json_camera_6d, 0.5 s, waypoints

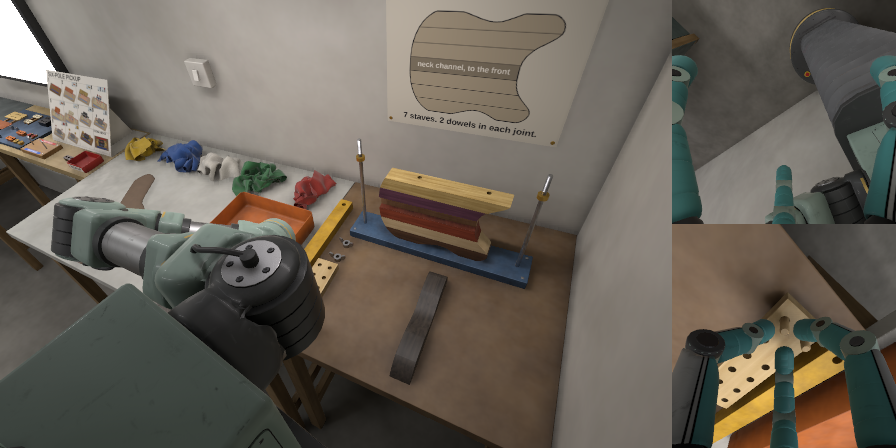R -94 201 850, 11 71 70, -97 -7 23, 20, tips 0 -18 147, 15 9 147, -15 9 147. L -543 172 276, 11 71 70, 59 -61 52, 142, tips 0 82 147, 71 -41 147, -71 -41 147. Base. Camera 787, -11 -71 -70
{"right": {"position": [-0.094, 0.201, 0.850], "rotation": [-0.215, 0.704, -0.677, -0.970, -0.073, 0.231], "gripper": 0.020, "thumb": [0.000, -0.018, 0.147], "index": [0.015, 0.009, 0.147], "middle": [-0.015, 0.009, 0.147]}, "left": {"position": [-0.543, 0.172, 0.276], "rotation": [-0.797, -0.358, 0.487, 0.594, -0.612, 0.522], "gripper": 0.142, "thumb": [0.000, 0.082, 0.147], "index": [0.071, -0.041, 0.147], "middle": [-0.071, -0.041, 0.147]}, "base": [0.000, 0.000, 0.000]}

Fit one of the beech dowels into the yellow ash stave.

{"right": {"position": [-0.093, 0.214, 0.863], "rotation": [-0.214, 0.705, -0.676, -0.970, -0.073, 0.231], "gripper": 0.010, "thumb": [0.000, -0.013, 0.147], "index": [0.010, 0.006, 0.147], "middle": [-0.011, 0.006, 0.147]}, "left": {"position": [-0.543, 0.172, 0.276], "rotation": [-0.797, -0.358, 0.486, 0.594, -0.612, 0.522], "gripper": 0.142, "thumb": [0.000, 0.082, 0.147], "index": [0.071, -0.041, 0.147], "middle": [-0.071, -0.041, 0.147]}, "base": [0.000, 0.000, 0.000]}
